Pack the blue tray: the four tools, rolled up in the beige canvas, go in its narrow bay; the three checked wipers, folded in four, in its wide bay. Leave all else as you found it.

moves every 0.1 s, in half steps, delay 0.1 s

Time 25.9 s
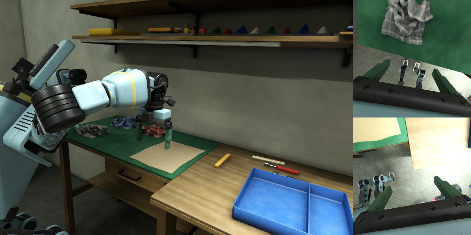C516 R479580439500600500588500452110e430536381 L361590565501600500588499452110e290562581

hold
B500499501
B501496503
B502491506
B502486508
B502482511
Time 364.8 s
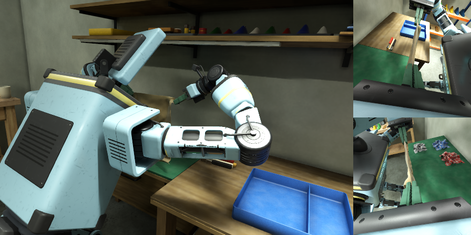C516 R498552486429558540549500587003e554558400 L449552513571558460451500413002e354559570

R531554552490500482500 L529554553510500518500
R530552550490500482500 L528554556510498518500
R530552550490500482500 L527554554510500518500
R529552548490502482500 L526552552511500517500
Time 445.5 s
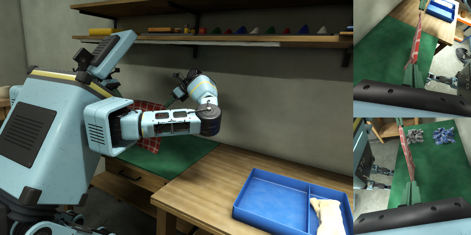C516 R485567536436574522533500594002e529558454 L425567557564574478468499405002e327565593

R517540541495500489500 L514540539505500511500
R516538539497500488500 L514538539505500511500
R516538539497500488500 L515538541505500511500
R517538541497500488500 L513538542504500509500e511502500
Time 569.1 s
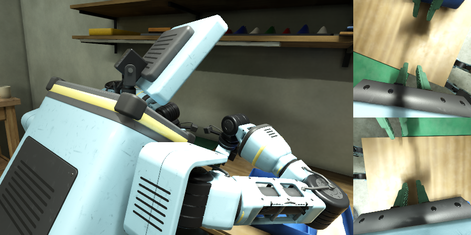C516 R535606447481594528541482590022e582581370 L506606459534594504460518410022e426547505

B494516503
B495512502
B497507501
hold
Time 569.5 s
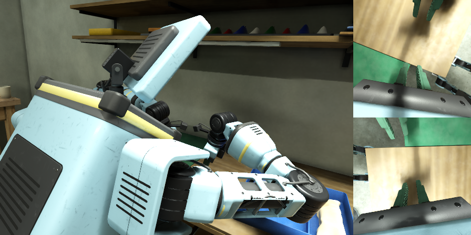C516 R527606449480594527540482590022e576581373 L499606462533594504460518410022e420547506

B500501500
B501503501
B501506501
B502508501
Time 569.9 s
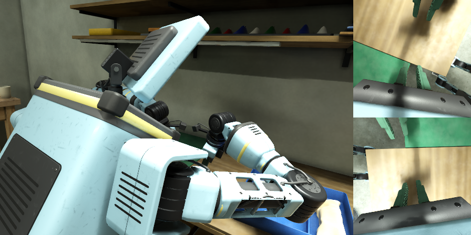C516 R527606450480594527540482590022e575581374 L498606463533594504461518410022e419547507

B502510501
B502513502
B503515502
B504517503
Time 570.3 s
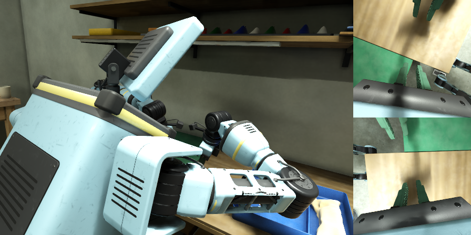C516 R523606454480594527539482590022e572581379 L495606467533594504461518410022e414547511

B504519503
B504521503
B504522503
B505524504
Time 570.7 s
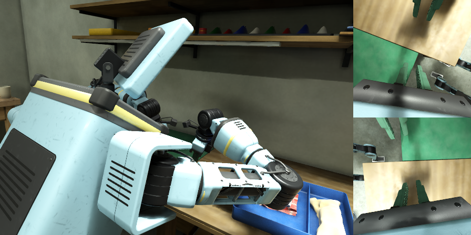C516 R517606462480594527539482591022e566581387 L488606474533594505462518409022e407547518

B505526504
B506528504
B506530505
B506531505
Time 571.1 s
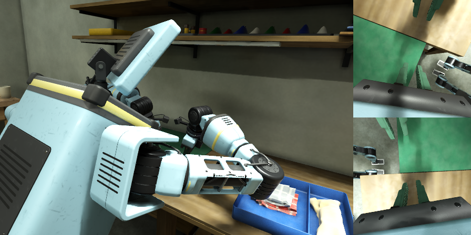C516 R508606472479594527537482591022e557581399 L479606484533594505463518409022e397547528

B506532505
B507534505
B507535505
B507536505
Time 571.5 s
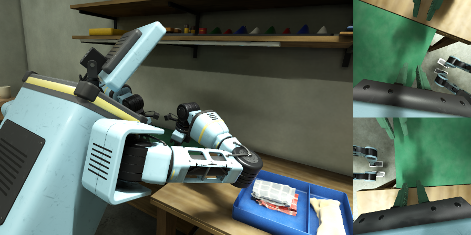C516 R496606485479594527536482592022e547581412 L467606496533594506464518408022e385547538

B507537506
B508537506
B508538506
B508538506
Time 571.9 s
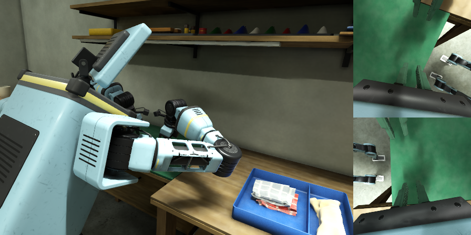C516 R483606499479594526534482592022e535581427 L454606510533594506466518408022e371547551

B508539506
B508539506
B507539506
B507540506
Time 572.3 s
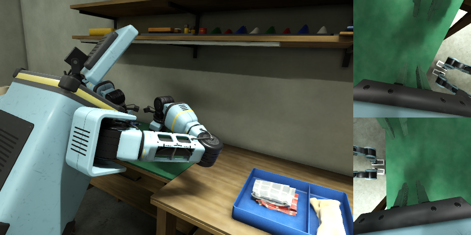C516 R469606513478594526533482593022e523581442 L440606523533594507468518407022e356547563

B508539505
B508539505
B508538506
B508538506
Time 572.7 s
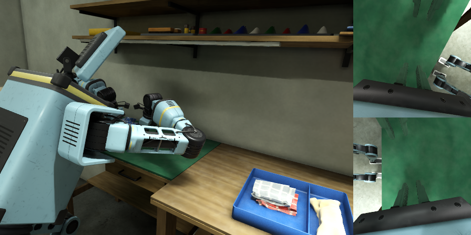C516 R455606527478594525531482593022e510581457 L426606537533594507469518406022e341547575

B507538506
B507537506
B507535505
B507534505
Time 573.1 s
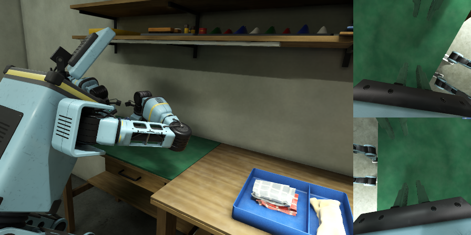C516 R441606541477594525529482594022e497581471 L411606550533594508471518406022e326547586

B507533505
B507532505
B506531505
B506529504
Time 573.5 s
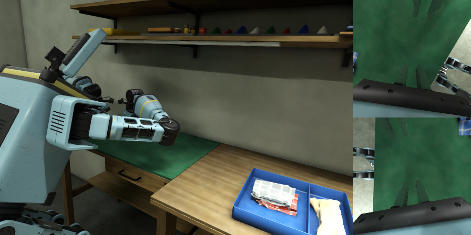C516 R429606552477594525528482594022e486581484 L399606561533594508473518406022e313547595

B505528504
B505526504
B505524504
B505522503
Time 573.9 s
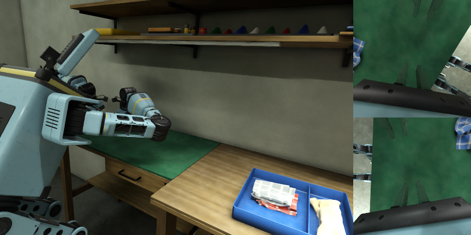C516 R419606561477594524527482595022e477581493 L389606570532594509474518405022e303547603

B504520503
B503518503
B503516503
B503514502
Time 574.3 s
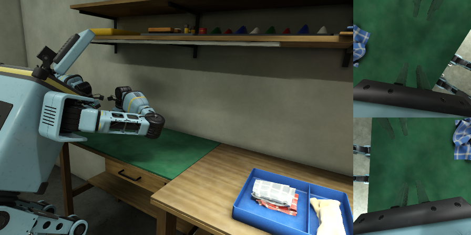C516 R411606568476594524526482595022e471581500 L381606576532594509475518405022e295547608

B503512501
B502510501
B501507501
B501505501
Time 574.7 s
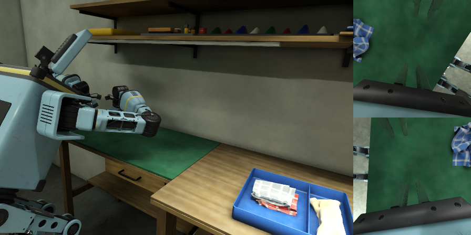C516 R407606572476594524525482595022e467581503 L377606580532594509475518405022e292547611

hold
hold
hold
hold
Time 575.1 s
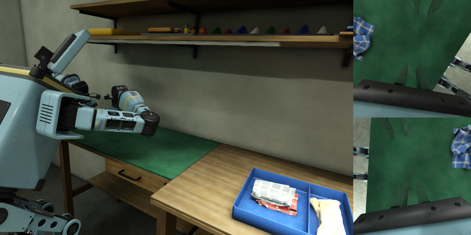C516 R406606572476594524525482595022e467581504 L376606580532594509475518405022e291547611

hold
hold
R502502514497502499500 L501502517499502503500
R504504529496506495500 L500502537498504505503
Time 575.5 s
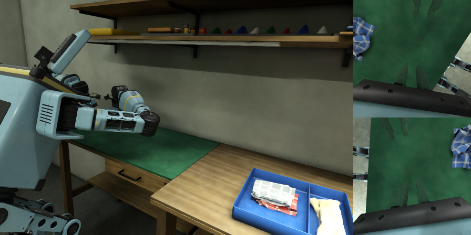C516 R407606573477594523526483595022e466581505 L376606581532594509474518405022e291547611

R505504543493510494500 L498504557499504509500
R508504555492512492503 L498506572500506511500
R509506563492514491500 L499508581498506512500
R508506566490514491504 L499508585497506512500e496506502
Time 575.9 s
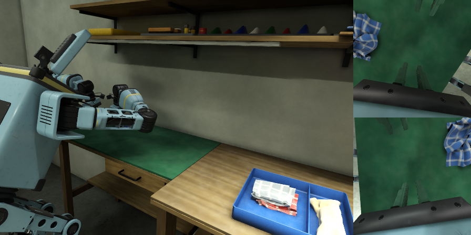C516 R408607585484597519533487593025e461579516 L376607597525597507469514406025e288550612

R509506568490514491500 L498506588499506513500
R509506568492514491500 L499504590499508513503
R510508565492514491500 L500506587499508513500
R510510565492514491500 L501508584498506512500
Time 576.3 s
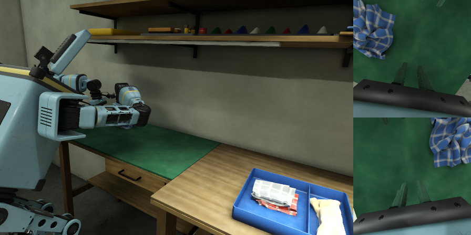C516 R410609600492599512542492590026e451575528 L376609616515599504463509408028e291552612

R513512566494512492503 L505514583500506511500
R514516564495510493500 L507520578501504508500e533510497
R517524560 L511524567e533510495
R518526553 L513524557
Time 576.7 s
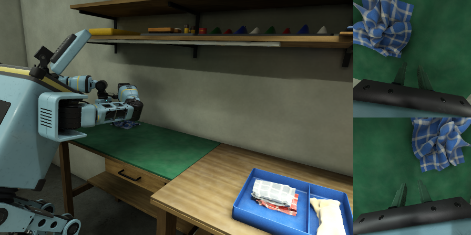C516 R413613614497600508548495587029e440573538 L377613633509600503460506409028e298554612

R517524545 L513524547
R514520538 L512522538
R510516528 L509516527
R506512519 L506512519
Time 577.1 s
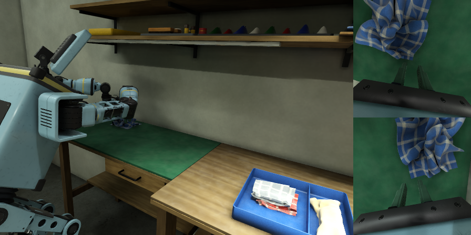C516 R416617622497600508548494587029e432573542 L379618642509600503460506409028e303559611

R505506511 L505506511
R502502504 L502502504500500500500
hold
hold
R499514498 L500514500
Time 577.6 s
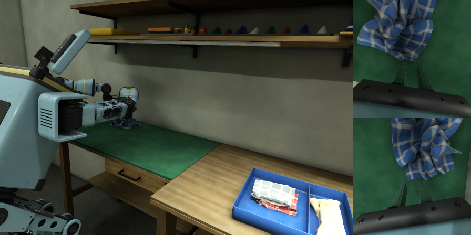C516 R416618624497600509548494587029e431573543 L380618643509600503460506409028e305559611

R499530498 L502528499
R499536498 L504536498
R499534498 L506534500
R499530498e503508497 L504528498
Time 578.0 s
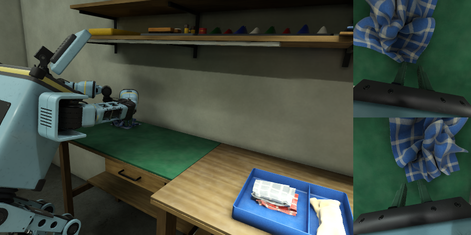C516 R416624623497600509548494587029e431577542 L381624643509600503460506409028e306563611

R499522498 L504522498500502500500
R500510500500502500500 L502512499
R500504500
hold
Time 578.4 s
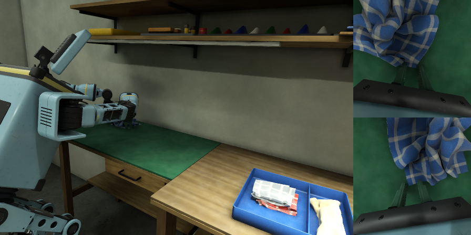C516 R416628623497600509549494587029e431577542 L381628643509600503459506409028e306565611

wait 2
R500502500 L500502500
R500504500 L500504500
R500506500 L500506500
R498506501
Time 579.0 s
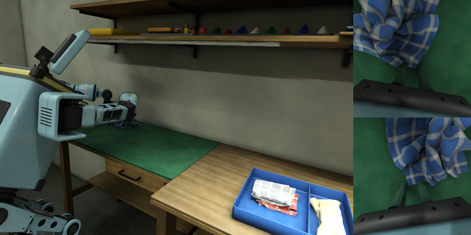C516 R416629623497600509549494587029e431578542 L381629643509600503459506409028e306565611

R498506501 L502506499
R499508503500500500492 L503506501500500500493
R500506504 L503506503
R503506507500500500491 L504504505500500500487
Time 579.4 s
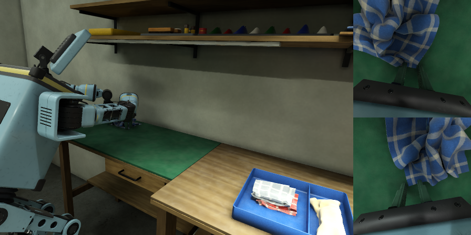C516 R416629623497600508549494587021e430578543 L381629643509600503459506409021e307565610

R504506509 L504504509
R507504510502500499494 L505504511500500500494
R507504510 L505504511
R507504510502500499495 L504504509502500499495
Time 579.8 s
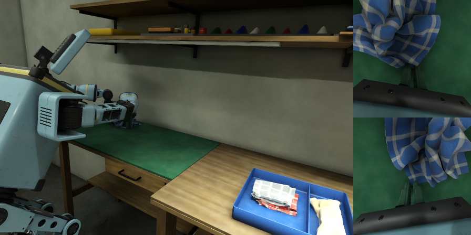C516 R416629624497600508549494587008e429577544 L382629644508600502459505409008e308566610

R506504508 L504504509
R505506507 L503506507
L502504506
R504504505
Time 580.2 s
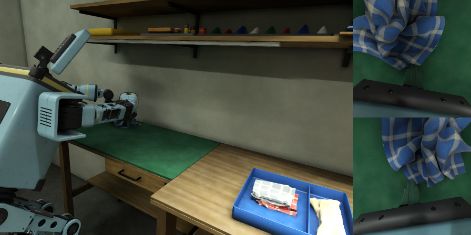C516 R417629625497600509549494587000e428577544 L382629645509600503459506409000e309566610

hold
hold
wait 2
R501498502 L500498504
R501492502 L500492504
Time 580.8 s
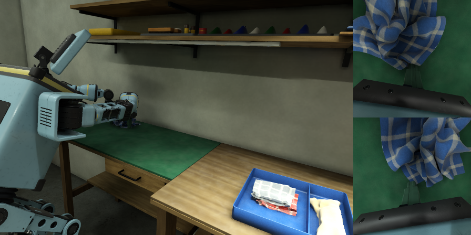C516 R417629626497600509549494587000e427577544 L382629645509600503459506409000e309566610

R503486501 L501486502
R502482499 L499482498
R500478500 L499480498
R500478500 L500478500
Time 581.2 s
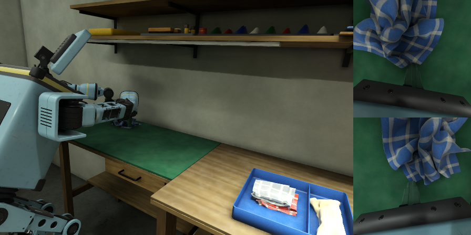C516 R417625626497600509549493587000e428575544 L382625646509600503459506409000e309564610

R500478500 L501478502
R500480500 L500480500
R498488501 L500486500
hold
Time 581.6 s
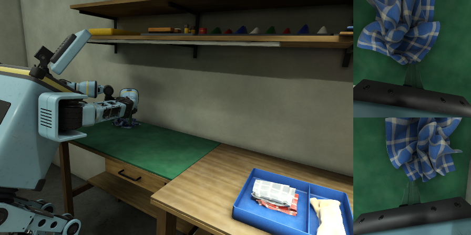C516 R417621626497600509549493587000e428573544 L382621646509600503459506409000e309562610

R500500500
hold
L502502499
L502512499496498502500
L500522500494498502500
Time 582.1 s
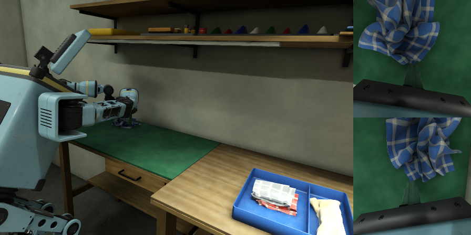C516 R417621626497600509549494587000e428573544 L383622646508600502459505409000e310563609

L501526502494500502500
L501526502494500502500
L501522502494500502500
L501516502
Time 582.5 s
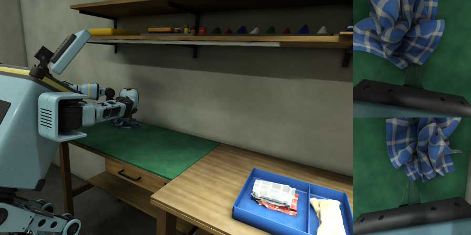C516 R417621626497600509549494587000e428573544 L383627646506600498459500409000e313567608

L500508500
hold
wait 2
L500502500
hold
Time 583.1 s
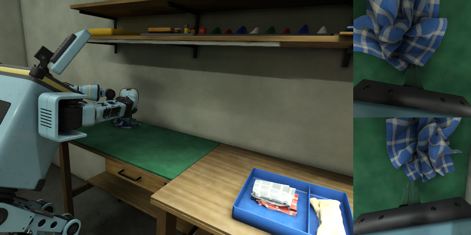C516 R417621626497600509549494587000e428573544 L383628646506600497459500409000e313567608

L500504500
hold
L498502496
L492504491
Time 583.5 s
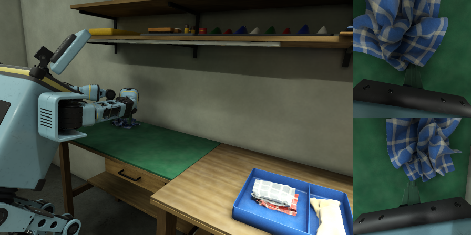C516 R417621626497600509549494587000e428573544 L383629646506600497459500409000e313568608

L487504486
L485502485
L485502485498500501500
L486504487
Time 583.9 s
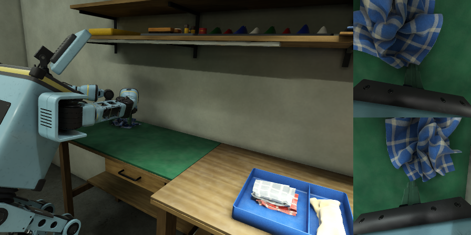C516 R417621626497600509549494587000e428573544 L380629643506600498459500409000e307567610

L485504485
L485504485
L488504488
hold
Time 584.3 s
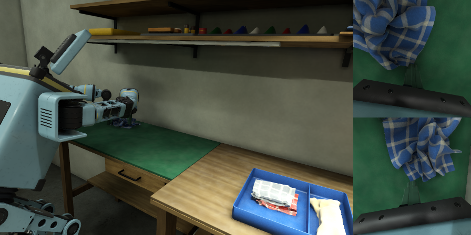C516 R417621626497600509549494587000e428573544 L377629640507600498459500409000e303567612

hold
hold
R501500502500500500510 L499494498
R502502504498498501521 L499484498498500501514
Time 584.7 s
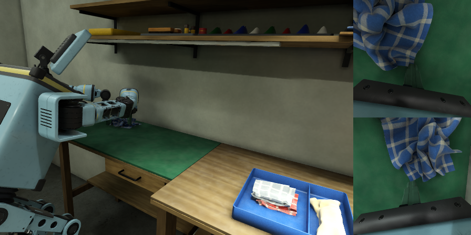C516 R417621626497600509549494587000e428573545 L377629640506600497459500409000e303567612

R502502504498492501500 L501478502500504500500
R500502504497486499517 L502478504504508500524
R500504504496482500500 L502480504506510500500
R500504504496482500500 L500482504504512500500
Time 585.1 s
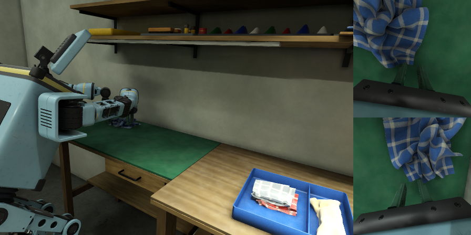C516 R418622627496600506540496591030e423572547 L377624640506600499455502411030e302564612

R502502504497490499500 L499490503
R501500502
R500500500500500500500
hold
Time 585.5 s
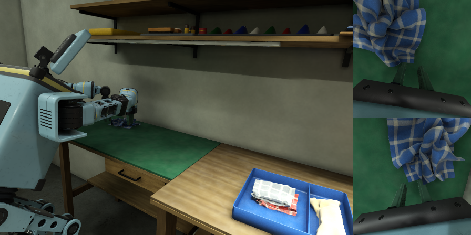C516 R418622627496600505536497593030e420571548 L377623640506600500452503412030e303564612

R500502500 L501502502
R500512500500498500500 L504512505502492499500
R502524499499498498500 L505522507503484501500
R502526499499498498500 L505526507501482502500
R500522500 L505522507501484502500
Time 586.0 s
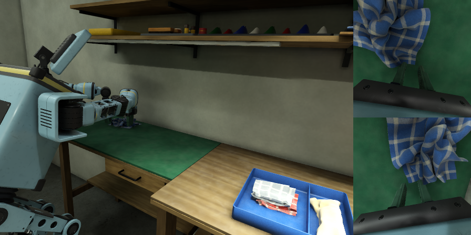C516 R418626627497600504535497594030e420573548 L378626642505600501459503409030e304566611

R500512500501498497500 L502512506
R500504500 L501504502
R500500500500500500500
hold
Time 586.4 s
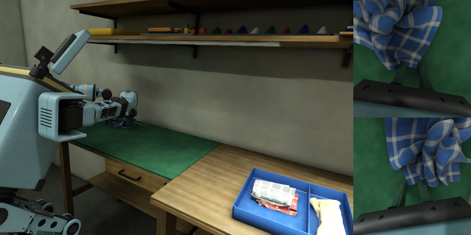C516 R418628627498600505534496594030e420574547 L378628642505600502464503407030e305567611

hold
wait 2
R500504500 L500502500
R500506500 L500504500
R500508500 L500508500
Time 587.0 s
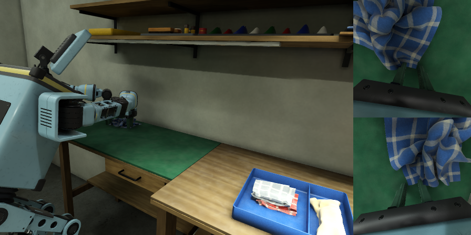C516 R418628627498600505534496594030e420574547 L378628642505600502464503407030e305567611

R500508500 L500508500
R500508500 L500506500
R500508500 L500508500
hold
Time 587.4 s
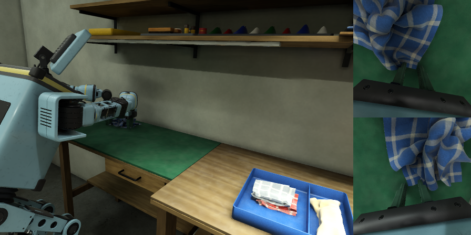C516 R418629627498600505534496594030e420575547 L378629642505600502464504407030e305567611

R500508500
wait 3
R500510500
R500508500500500500500
R500508500500500500496 L500510500498500501496
L501508502
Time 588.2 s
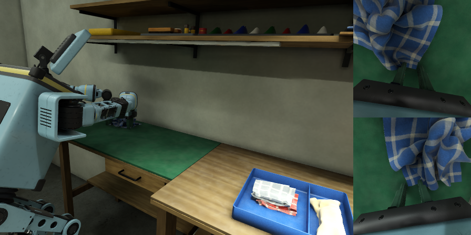C516 R418629627498600506534495594030e421575547 L378629642505600502464503407030e306567611

R498510501500500500495 L501508502500500500492
L501508502
R500510500500500500496 L501508502500500500496
R500508500 L501508502502500499500
